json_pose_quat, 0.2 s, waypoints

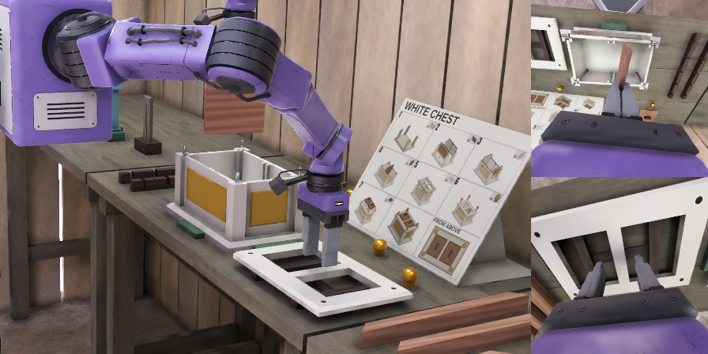R 454 -348 881, 0 0 -100, -3 100 0, 52. L 465 41 1125, -1 1 -100, 8 100 1, 7. Base. Camera -353 -1617 1417, 46 85 -26, 88 -47 5
{"right": {"position": [0.454, -0.348, 0.881], "rotation": [0.001, -0.016, 1.000, 0.001], "gripper": 0.052}, "left": {"position": [0.465, 0.041, 1.125], "rotation": [0.003, -0.042, -0.999, -0.003], "gripper": 0.007}, "base": [0.000, 0.000, 0.000]}

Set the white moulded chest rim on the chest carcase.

{"right": {"position": [0.454, -0.347, 0.882]}, "left": {"position": [0.468, 0.014, 1.083], "rotation": [0.001, 0.014, -1.000, 0.001], "gripper": 0.001}}
